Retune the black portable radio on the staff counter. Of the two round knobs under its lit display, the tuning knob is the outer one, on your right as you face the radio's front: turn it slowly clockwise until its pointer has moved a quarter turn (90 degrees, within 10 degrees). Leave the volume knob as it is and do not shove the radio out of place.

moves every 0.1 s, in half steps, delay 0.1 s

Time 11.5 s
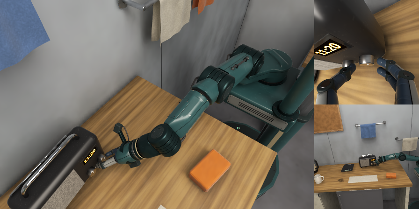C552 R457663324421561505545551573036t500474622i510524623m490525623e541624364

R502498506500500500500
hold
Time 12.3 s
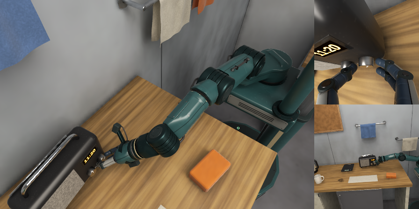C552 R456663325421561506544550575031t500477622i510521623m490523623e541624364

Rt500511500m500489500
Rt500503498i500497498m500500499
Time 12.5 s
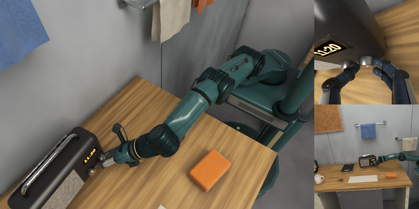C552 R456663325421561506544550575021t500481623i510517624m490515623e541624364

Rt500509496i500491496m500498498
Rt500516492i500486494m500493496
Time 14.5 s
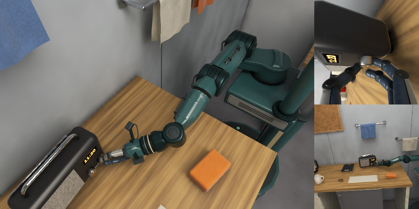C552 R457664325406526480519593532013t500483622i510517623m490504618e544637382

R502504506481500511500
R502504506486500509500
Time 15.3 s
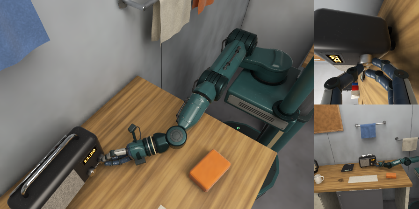C552 R457664325404515477511598519007t500488620i510516623m490504618e546646384

Ri500482493
R501498502
Rt500514494i500481493
hold
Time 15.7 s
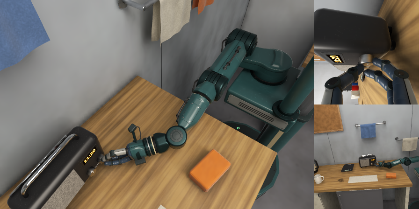C552 R457663325404515477511598519006t500489620i510516623m490502618e546646384

hold
R501498502
Ri500479492m500499499
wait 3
Rt500508497i500488497
Rt500501500i500499500
Rt500499500i500501500m500502500
Rt500497500i500502500m500503501
Rt500495500i500503499m500505501
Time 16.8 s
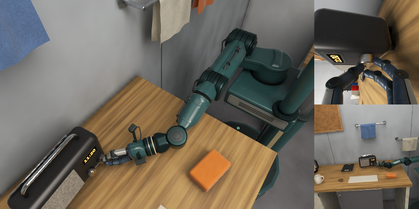C552 R458663325404515477511598519007t500489621i510518624m490501617e546646384

R501498502t500491501i500506500m500511503
Rt500485502i500508499m500516504
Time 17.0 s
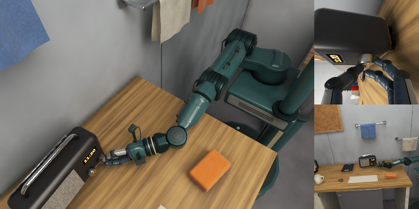C552 R457664325404515477511598519010t500488620i510519624m490503618e546646384

Rt500485502i500504500m500516504
Rt500493501m500512503
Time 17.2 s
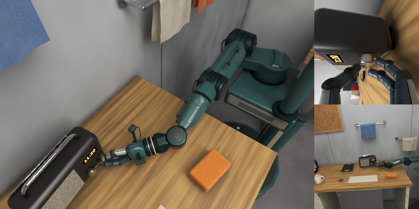C552 R457663325404515477511598519022t500481621i510523624m490511620e546646384

Rt500499500m500508502
R505500503
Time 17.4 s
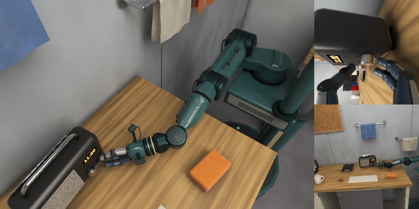C552 R457663325404515477511598519035t500473622i510525624m490520622e546646384

R511500507i500500499
R521498506
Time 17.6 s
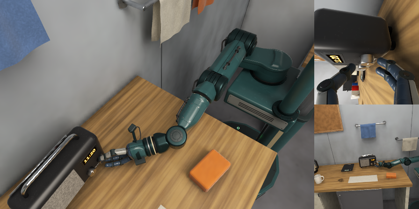C552 R457664325404515477511598519036t500474622i510525624m490523623e546646385

R532494504m500501500
R544486500t500493500i500507500m500508500
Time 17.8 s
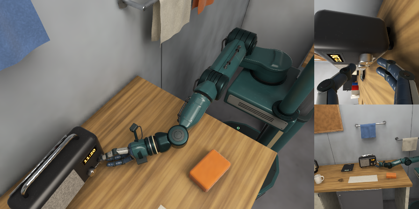C552 R459664326404515477511598519036t500474622i510525623m490524623e547646386

R551478496t500484500i500516500m500517500
R556472495t500479500i500521500m500521500
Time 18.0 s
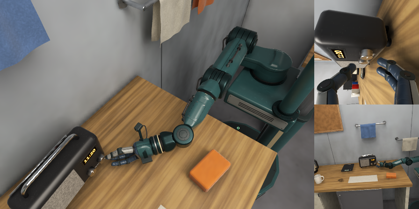C552 R464663325404515477511598519038t500473622i510526623m490525623e550645387

R555468491
R546466490
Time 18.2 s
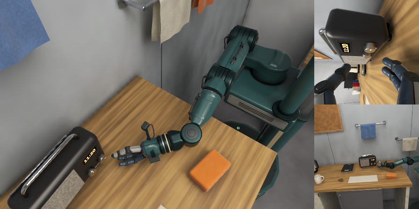C552 R470660325404515477511598519062t500461622i510538623m490537624e554642387

R535472492
R523482494
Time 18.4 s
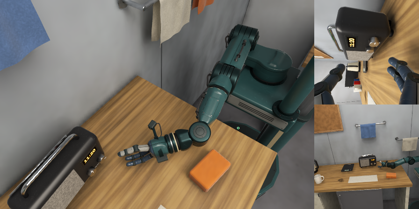C552 R475656323404515477511598519077t500453622i510545623m490545624e557640387

R510490499
hold
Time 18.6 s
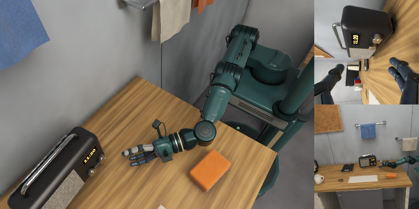C552 R477654322404515477511598519079t500453622i510546623m490546623e558638387

hold
hold
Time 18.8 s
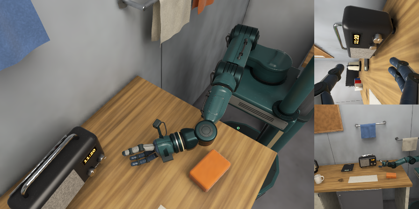C552 R477654322404515477511598519080t500452622i510547623m490546623e558638387

hold
hold
R502498499
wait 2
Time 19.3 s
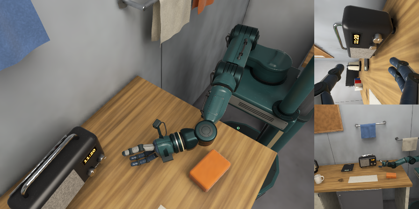C552 R477654322404515477511598519080t500452622i510547623m490546623e558638387

hold
hold
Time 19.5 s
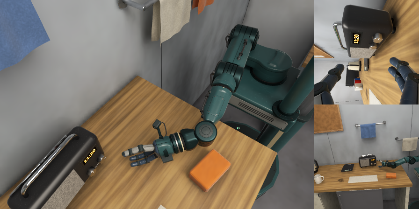C552 R477654322404515477511598519080t500452622i510547623m490546623e558638387

hold
hold
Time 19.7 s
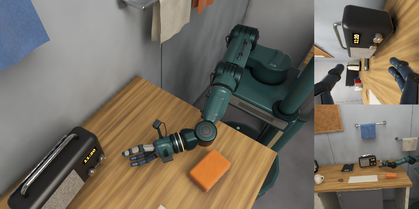C552 R477654322404515477511598519080t500452622i510547623m490546623e558638387

hold
hold
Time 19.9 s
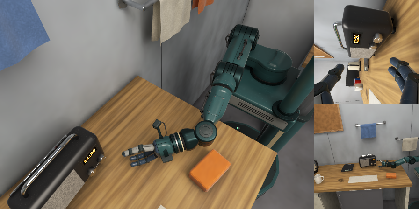C552 R477654322404515477511598519080t500452622i510547623m490546623e558638387

hold
hold
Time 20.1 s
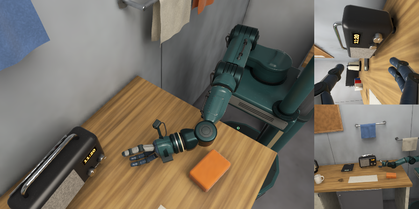C552 R477654322404515477511598519080t500452622i510547623m490546623e558638387

done
